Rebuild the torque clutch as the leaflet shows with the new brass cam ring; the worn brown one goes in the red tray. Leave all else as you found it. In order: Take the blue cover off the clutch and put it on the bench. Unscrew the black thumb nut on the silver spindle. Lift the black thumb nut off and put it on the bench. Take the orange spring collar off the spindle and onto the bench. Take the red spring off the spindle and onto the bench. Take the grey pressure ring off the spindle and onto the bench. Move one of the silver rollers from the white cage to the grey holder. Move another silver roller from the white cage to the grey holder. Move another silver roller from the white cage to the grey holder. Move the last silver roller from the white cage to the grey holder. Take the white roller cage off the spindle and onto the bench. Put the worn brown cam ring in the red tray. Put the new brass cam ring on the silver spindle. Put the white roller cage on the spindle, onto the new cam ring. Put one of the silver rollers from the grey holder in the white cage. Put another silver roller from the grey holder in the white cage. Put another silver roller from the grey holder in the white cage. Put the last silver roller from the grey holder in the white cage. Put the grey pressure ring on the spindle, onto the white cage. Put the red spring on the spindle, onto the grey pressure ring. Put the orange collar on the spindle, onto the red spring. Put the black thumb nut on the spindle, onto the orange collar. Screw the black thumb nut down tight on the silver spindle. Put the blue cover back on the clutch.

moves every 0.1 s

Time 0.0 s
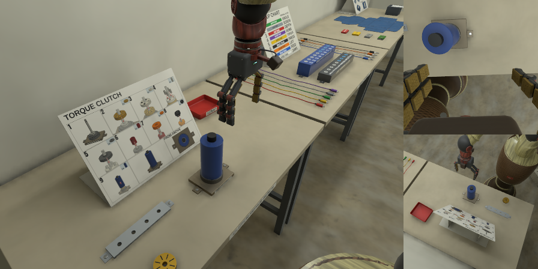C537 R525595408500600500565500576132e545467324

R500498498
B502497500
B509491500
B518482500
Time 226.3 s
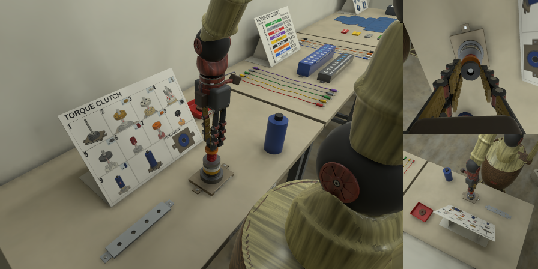C537 R504615402500600500445500583032e536463347

R501499499500555500500
R501499499500555500500
R500499499500555500500
R500499499500555500500
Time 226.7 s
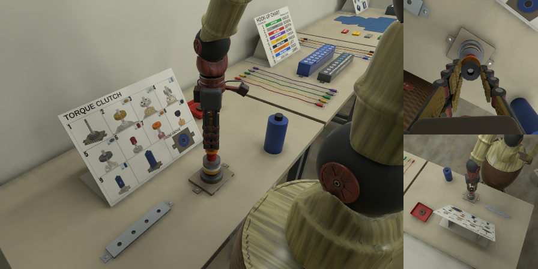C537 R504615402500600500522500598032e536463347

R500499499500555501500
R500499500500555500500
R500499500500555500500
R501499500500555500500
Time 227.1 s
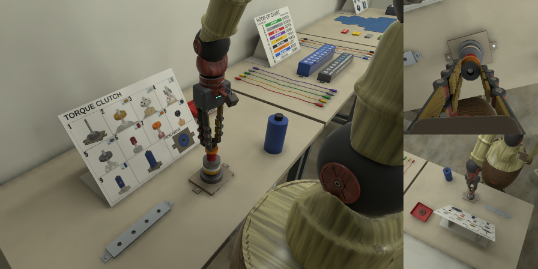C537 R504615402500600499585500552032e536463347

R501499500501555500500
R501499500501555500500
R501499500501555500500
R501499500500555500500
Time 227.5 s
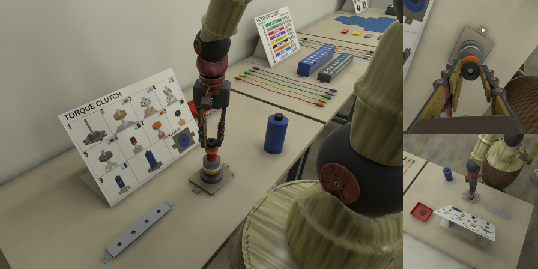C537 R504615402500600500597500475032e536463347

R501499500500555500500
R501499500500555500500
R502499500500555500500
R502499500500555500500
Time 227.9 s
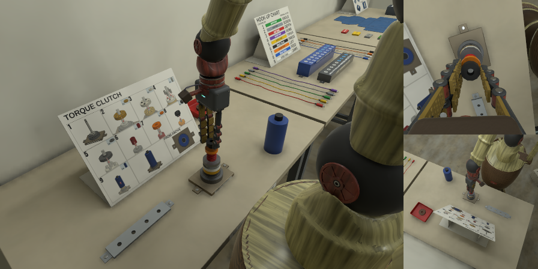C537 R503615402500600500549500413032e536463347

R502499500500555500500
R502499500500555500500
R502499500500555500500
R502499500500553500508
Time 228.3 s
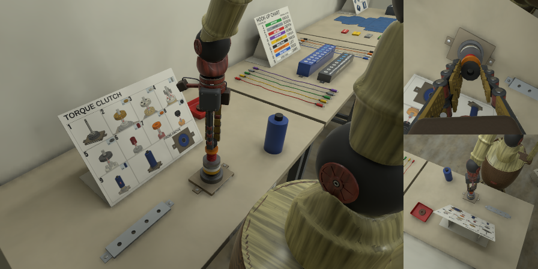C537 R503615402500600500471500404032e536463347

R502499500500543500500
R502499499500532500514
R502499499500518500510
hold
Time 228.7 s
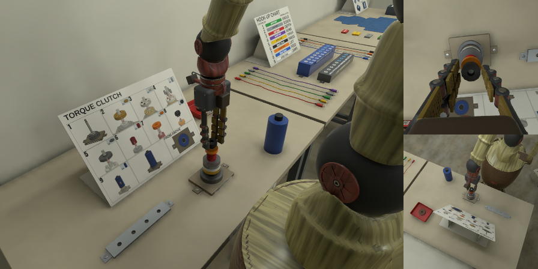C537 R504615402500600500429500429042e536463347

R501499500500491500500
R500498500500477500500
R500498499500462500500
R501498499500451500500
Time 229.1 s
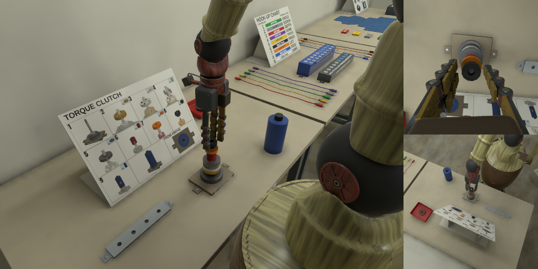C537 R504615402500600500453500412046e536463347

R501499499500446500506
R501499499500445500500
R501499499500445500500
R501498499500445500500
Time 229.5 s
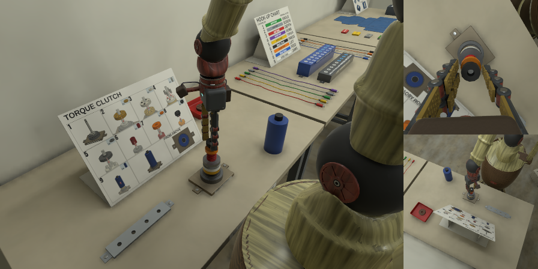C537 R504615402500600500531500405042e536463347

R501498500500445500500
R501499500501445500500
R501499499500445500500
R501499499500445500500
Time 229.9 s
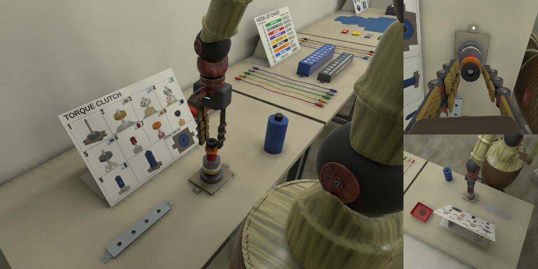C537 R504615402500600500590500457042e536463347

R500498500500445500500
R501499499500445500500
R501499499500444500500
R501499499500445500500
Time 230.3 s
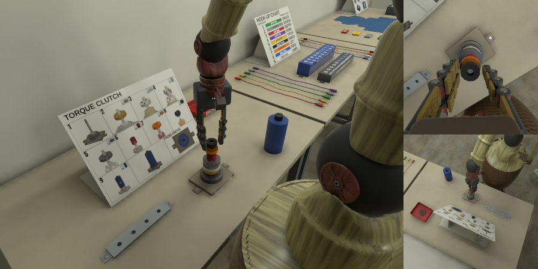C537 R504615402500600500593500536042e536463347

R500498500500445500500
R500498500500445500500
R501498499500445500500
R501499499500445500500
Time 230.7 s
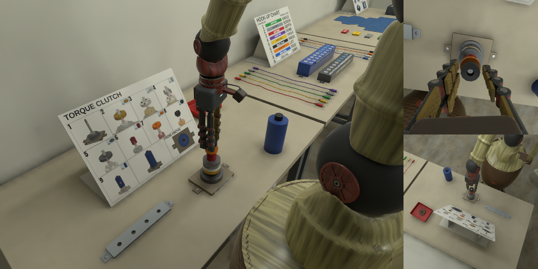C537 R504615402500600500539500592042e536463347

R501499499500445500500
R501499499500445500500
R501498500500445501500
R501498500500445501500
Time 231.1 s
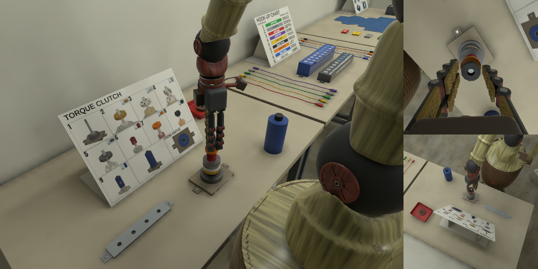C537 R504615402500600499461501592042e536463347

R501498499501445500500
R500499499501446500497
R500499499500456500507
R501499499500468500500
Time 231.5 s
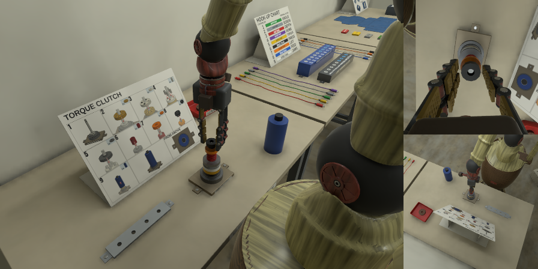C537 R504615402500600500409500541042e536463347

R501499500500483500500
R501498499500494500500
hold
R501498499500500500486
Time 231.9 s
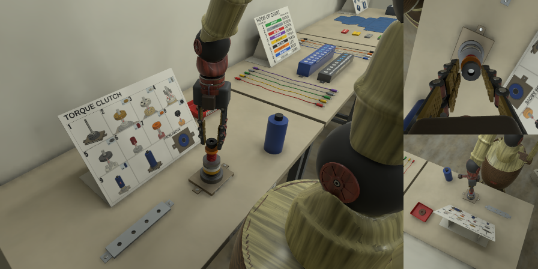C537 R504615402500600500403500526039e536463347

hold
hold
hold
R501499499
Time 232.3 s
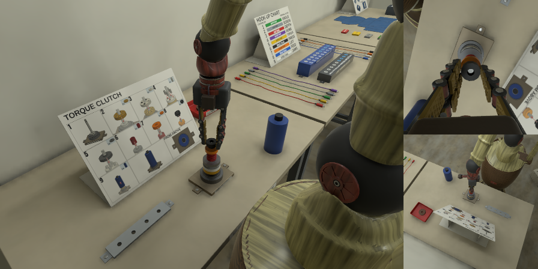C537 R504615402500600500403500526033e536463347

hold
hold
hold
hold
hold
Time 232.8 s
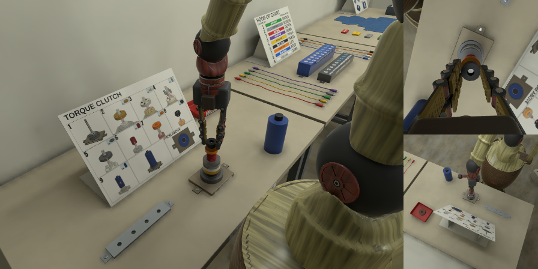C537 R504615402500600500403500526032e536463347

R501499499500511500500
R501499499500525500500
R501499499500539500500
R501499499500549500500
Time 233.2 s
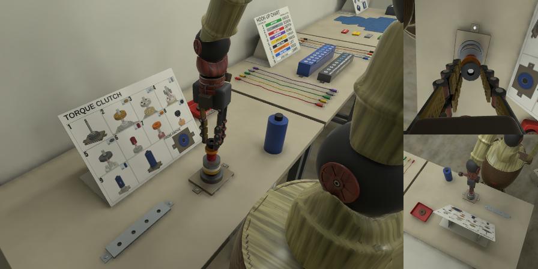C537 R504615402500600500417500556032e536463347

R501499499500554500500
R501499499500555500500
R501499499500555500500
R501499499500555500500
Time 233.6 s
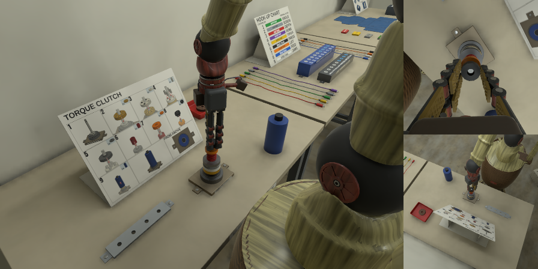C537 R504615402500600500482500598032e536463347

R501499500500555500500
R501499500500555500500
R501499500500555500500
R501499500500555500500
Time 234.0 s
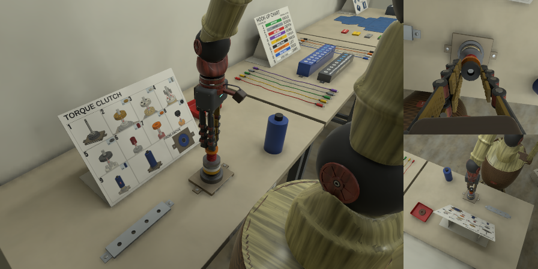C537 R504615402500600500558500581032e536463347

R501499500500555500500
R501499500500555500500
R501499500500555500500
R501499500500555500500
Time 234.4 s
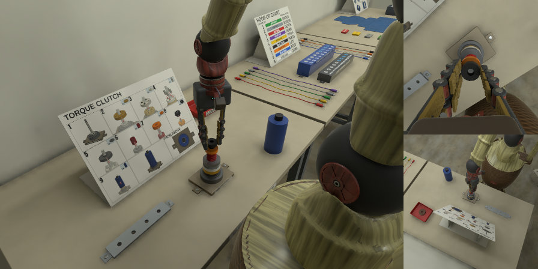C537 R504615402500600500599500515032e536463347

R501499500500555500500
R501499500500555500500
R501499500500555500500
R501499500500555500500
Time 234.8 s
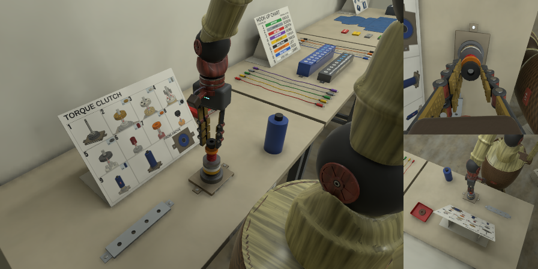C537 R503615402500600500579500439032e536463347

R501499500500555500500
R502499500500555500500
R502499500500555500500
R502499500500555500500
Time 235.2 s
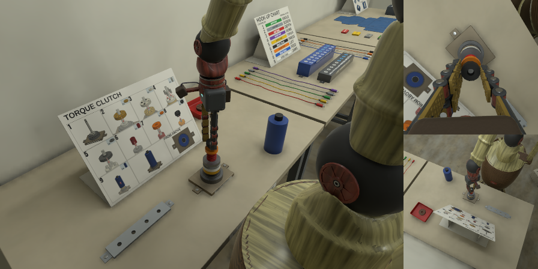C537 R503615402500600500511500401032e536463347

R502499500500555500500
R502499500500553500508
R502499499500544500500
R502499499500532500514
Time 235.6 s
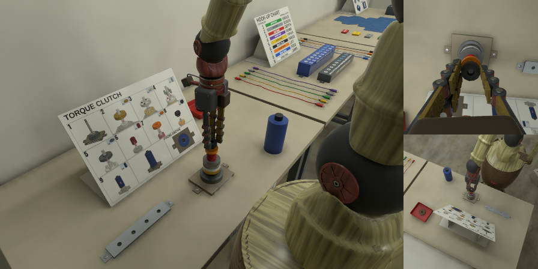C537 R503615402500600500441500419032e536463347

R502499499500519500510
R501499499500506500500
R500499500500491500500
R500499500500477500500
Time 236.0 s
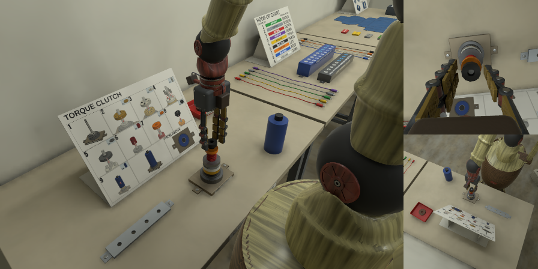C537 R504615402500600500432500426046e536463347

R501498499500462500500
R501498499500451500500
R501498499500446500500
R501499499500445500500
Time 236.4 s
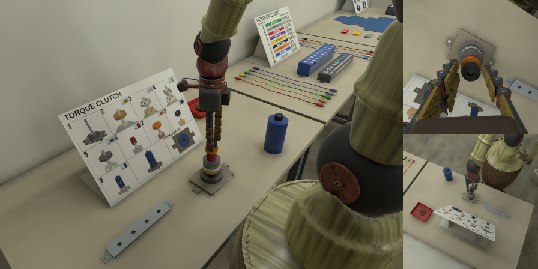C537 R504615402500600500491500400042e536463347

R501499500500445500500
R501499500500445500500
R501498499500445500500
R501498499500445500500
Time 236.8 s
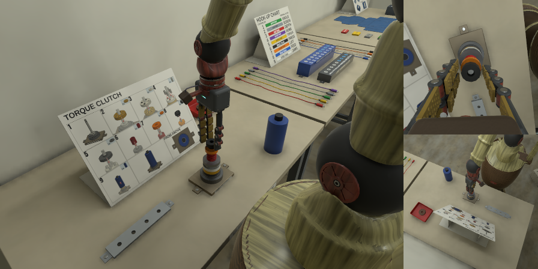C537 R504615402500600500566500425042e536463347

R500499499500445500500
R500499500500445500500
R501499500500445500500
R501498499500445500500
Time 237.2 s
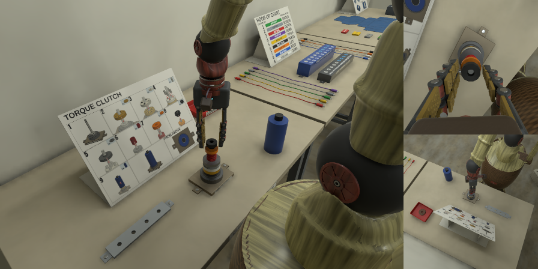C537 R504615402500600500600500495042e536463347

R501498499500445500500
R501499499500444500500
R501499500500444500500
R501499500500445500500
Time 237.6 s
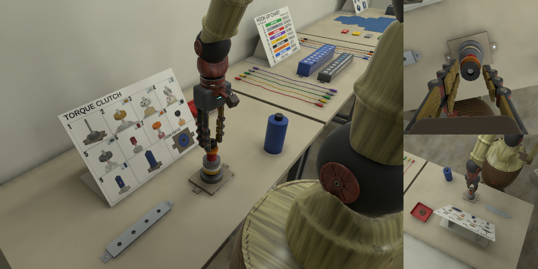C537 R504615402500600500572500569042e536463347

R501498499500445500500
R501499499500445500500
R500499499501445500500
R500499499501445500500
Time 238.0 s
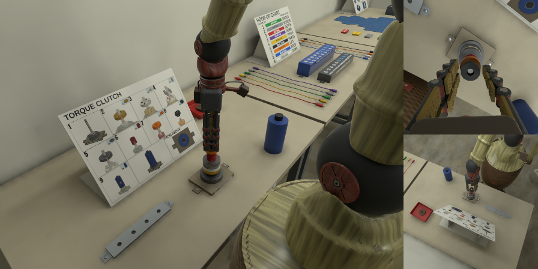C537 R504616402500600500500500600042e536464347

R501498499500445500500
R501498500500445500500
R501498500500445500500
R501499499500447500497
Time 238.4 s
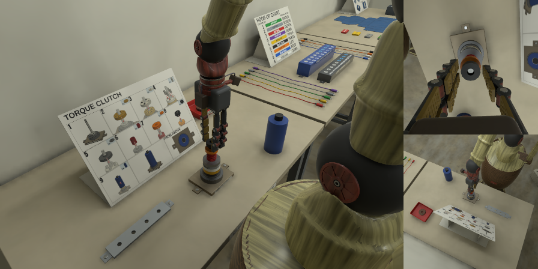C537 R504615402500600500428500569042e536463347

R500499499500456500500
R500499499500468500500
R501498499500483500500
hold
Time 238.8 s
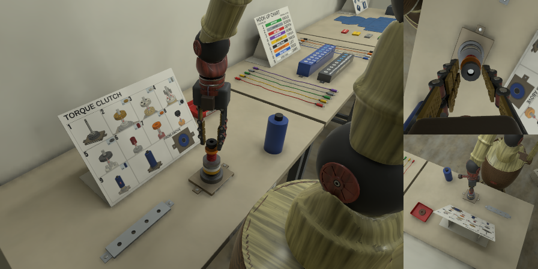C537 R504615402501600500404501527039e536464347

hold
R501499500500500501486
hold
hold
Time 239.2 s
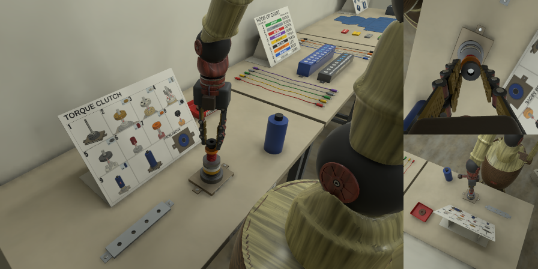C537 R504615402500600500404500526033e536463347

hold
hold
R501499499500500499492
hold
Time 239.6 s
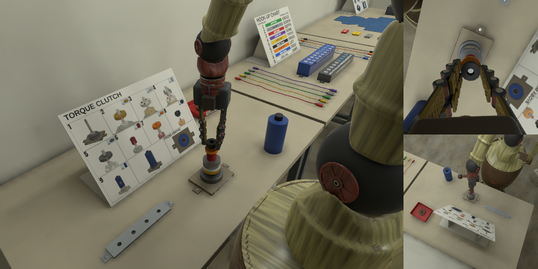C537 R504615402500600500404500526032e536463347

hold
R501498499500500500500
hold
R501499499500506500500
R501499499500517500500
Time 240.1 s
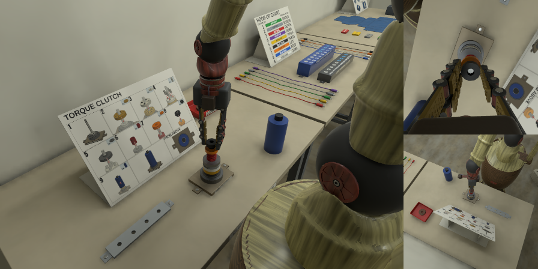C537 R504615402500600500404500529032e536463347

R501499499500531500500
R501499499500544500500
R501499499500552500500
R501499499500555500500
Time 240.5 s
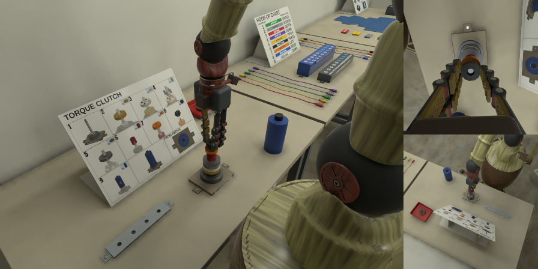C537 R504615402500600500437500577032e536463347

R501499499500555500500
R501499499500555500500
R500499499500555500500
R500499499500555500500
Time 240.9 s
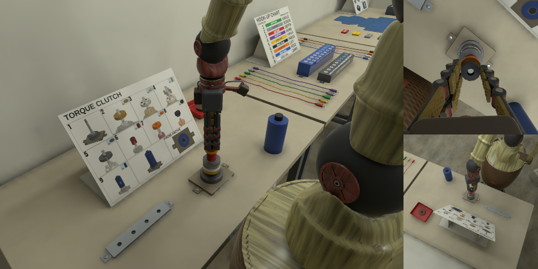C537 R504615402500600500512500599032e536463347

R500499500500555501500
R501499500500555501500
R501499500500555500500
R501499500500555500500
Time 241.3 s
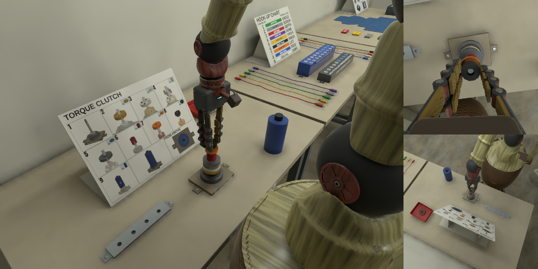C537 R504616402500600500580500560032e536464347

R501499500500555501500
R501499500500555500500
R501499500500555500500
R501499500500556500500
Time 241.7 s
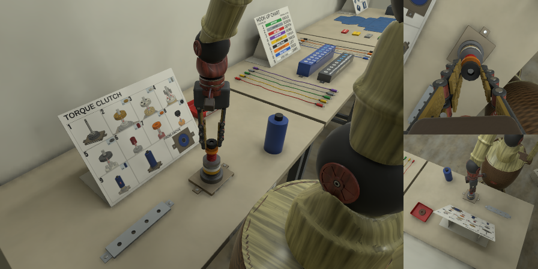C537 R504616402500600499599500484032e536464348

R501499500501555500500
R501499500501555500500
R502499500500555500500
R502499500500555500500
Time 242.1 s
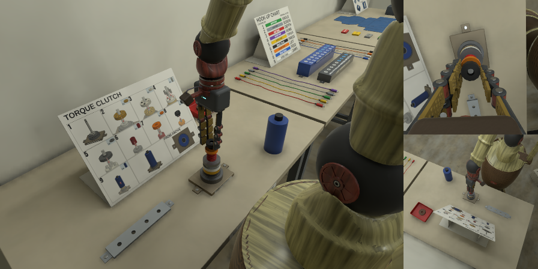C537 R503616402500600500557500418032e536464348

R502499500500555500500
R502498500500555500500
R502498500500555500500
R502498500500555500500
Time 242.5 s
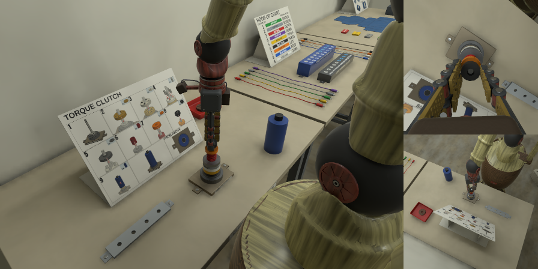C537 R503616402500600500480500402032e536464347

R502498500500549500508
R502498499500538500500
R502498499500525500514
R502498499500513500510
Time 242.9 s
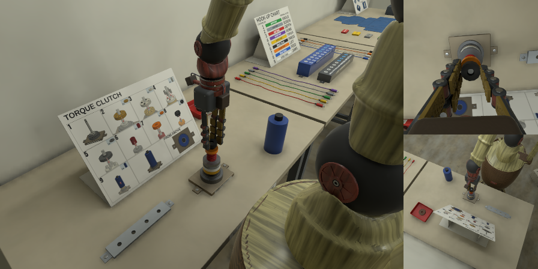C537 R503616402500600500430500429032e536463347

R502498499500498499500
R501499500500484500500
R500499500500469500500
R500499499500456500500
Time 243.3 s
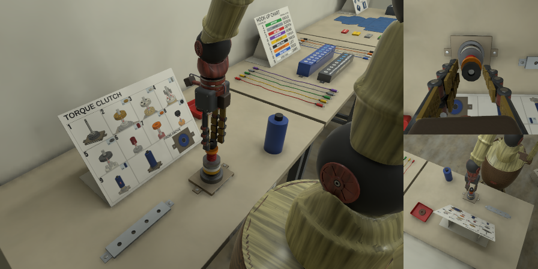C537 R504616402500600500445500416042e536464347

R500498499500448500500
R501499499500445500500
R501499500500444500500
R501499499500445500500
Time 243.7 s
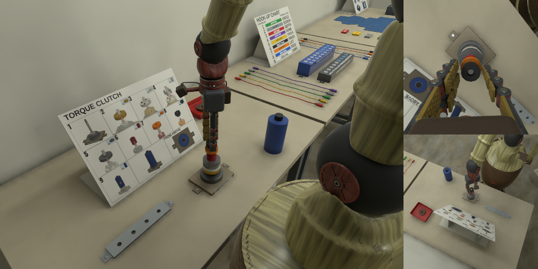C537 R504616402500600500521500402042e536464348

R501498499500445500500
R501498499500445500500
R501498500500445500500
R501499500500445500500
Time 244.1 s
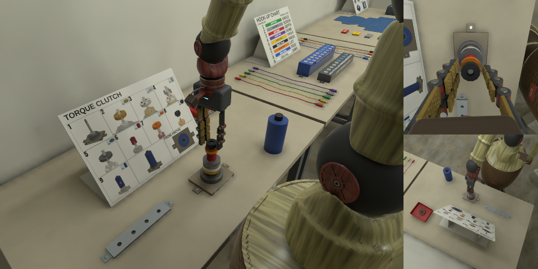C537 R504616402500600500585500447042e536464347

R501499499500445500500
R501499499500445500500
R500498499500445500500
R501498500500445500500
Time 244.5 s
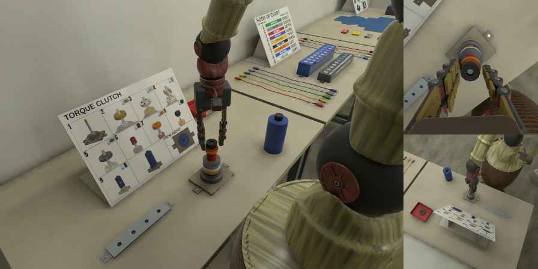C537 R504616402500600500597500525042e536464347

R501499500500445500500
R501499499500445500500
R500499499500445500500
R500498499501445500500
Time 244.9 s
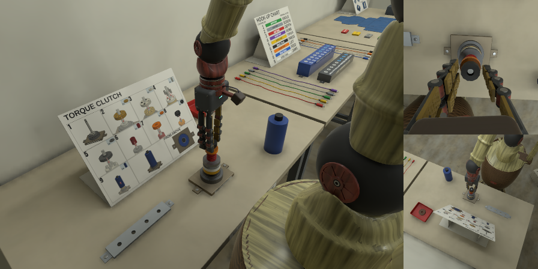C537 R504616402500600500549500587042e535464348

R501498499501445500500
R501499499500445500500
R501499500500445500500
R501499500500445500500
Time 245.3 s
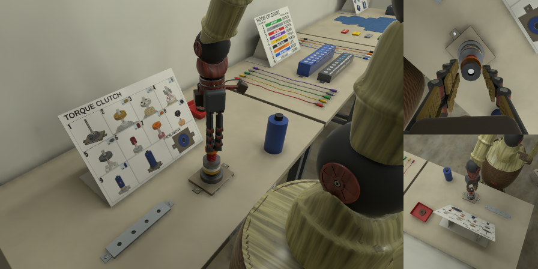C537 R504616402500600500471500596042e535464348

R501498499500445500500
R501498499500444500500
R500498499500450500497
R500499500500462500500
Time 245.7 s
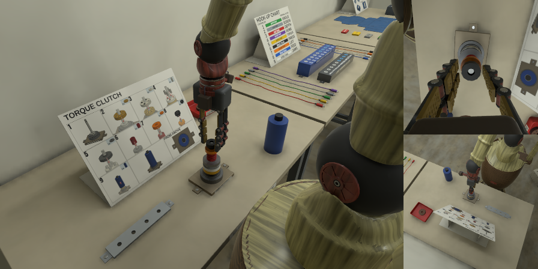C537 R504616402500600500412500547042e536464347

R501499500500476500500
R501499499500489500500
hold
hold
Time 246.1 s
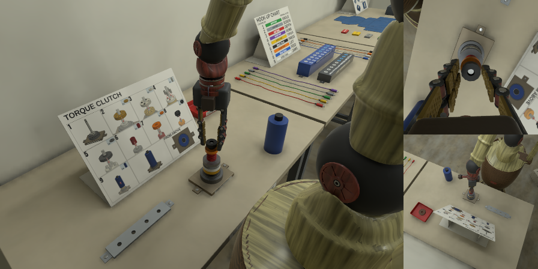C537 R504616402500600500404501527039e535464348

R501498500500501501481
hold
R501499499500500500500
R501499499
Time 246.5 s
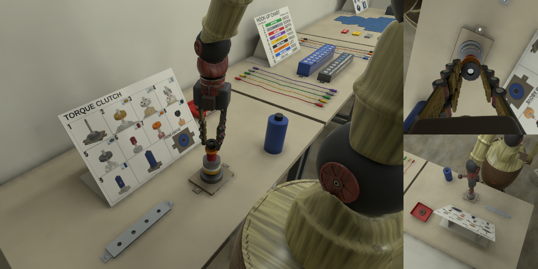C537 R504616402500600500404500527033e536464348

hold
hold
hold
hold
